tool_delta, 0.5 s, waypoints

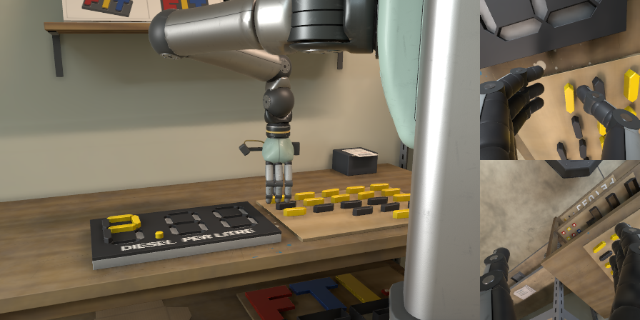R 586 148 951, 0 100 0, -96 0 29, 126, tips 0 -75 145, 23 74 147, 0 74 147, -23 74 147. L 90 350 1123, -1 100 -1, 0 1 100, 40, tips 0 30 145, 23 -28 146, 0 -28 146, -23 -28 147. Base. Camera 425, 0 23 97, 100 1 0

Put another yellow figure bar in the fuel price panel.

R500500500500500500500 L451521517500499479501t500500500i500500500m500499500r500499500 B500500500
